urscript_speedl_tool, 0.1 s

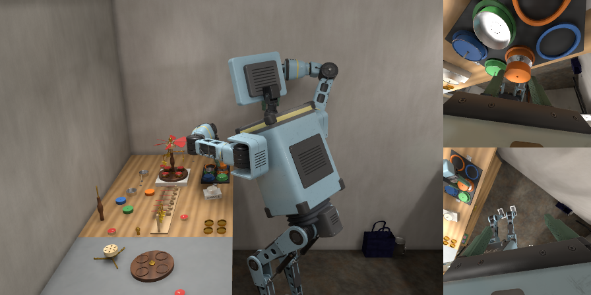R 268 592 2066, 0 100 0, 73 0 69, 110. L -21 906 1976, 33 87 -37, 73 1 68, 52. Base. Camera 1779, -1 38 93, 100 3 0

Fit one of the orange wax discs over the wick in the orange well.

speedl(in_tool([0.000, 0.000, 0.000, 0.00, 0.00, 0.00]), a=5) # right
rq_move(0) # right
speedl(in_tool([0.032, 0.001, 0.058, 0.00, 0.00, 0.00]), a=5) # left
rq_move(141) # left
set_base([0.000, 0.000, 0.00])
